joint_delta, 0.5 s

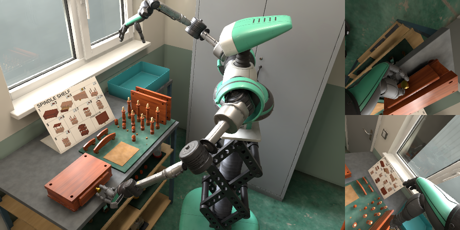R joints 113 37 -74 79 -103 94 -140, 555 -168 571, 0 0 -100, 100 0 0, 96, tips 15 -12 123, 21 106 124, 4 106 125, -13 107 122, -28 104 102. L joints 60 58 -102 65 5 9 -103, 588 383 49, 92 -38 -7, 7 -3 100, 3, tips 2 -34 124, 29 -59 126, 6 -45 79, -10 -40 70, -21 -39 62. Torso joints 367. Base. Camera 163 1240 1112, 10 -82 -57, -99 -14 3

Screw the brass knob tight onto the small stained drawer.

L500499500499500500500513t514509500i485491500m500500500r500500500l500500500
